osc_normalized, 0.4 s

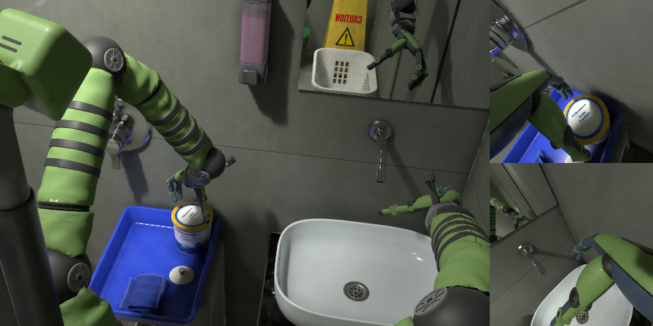R 727 -16 1118, 12 78 -61, 98 -17 -3, 118, tips 15 -28 141, 23 110 144, 6 110 144. L 506 485 855, 6 0 -100, 10 -99 1, 107, tips 15 20 143, 23 -102 144, 6 -102 144. Camera -119 -510 1877, 51 63 -59, 80 -60 4

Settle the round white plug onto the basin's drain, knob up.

[-0.002, -0.001, 0.001, 0.000, 0.000, 0.000, -1.00, 0.000, 0.000, 0.000, 0.000, 0.000, 0.000, 0.000, 0.000, 0.000, -0.271, -0.249, -0.042, 0.128, -0.333, 0.266, -0.30, 0.001, -0.052, 0.002, 0.000, 0.099, 0.000, 0.003, 0.097, 0.000]
